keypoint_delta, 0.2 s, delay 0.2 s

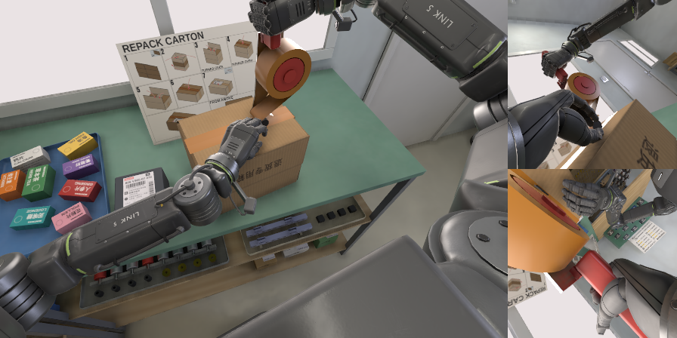R -6 186 490, -73 15 66, -61 29 -74, 2, tips -20 10 98, 14 25 73, 4 25 68, -8 20 65, -14 22 67. L 13 388 371, 38 61 69, -29 79 -54, 12, tips 14 -28 104, 17 -52 105, 3 -53 105, -11 -53 102, -23 -55 92. Base. Head -26 53. Camera 1420, 0 80 60, 100 0 0

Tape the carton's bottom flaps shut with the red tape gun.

R469506484498509497505509503t497516498i500499499m500499495r499498494l508499493 L500506501490526482509476517t499533500i500500500m500500500l500499500 B500500500
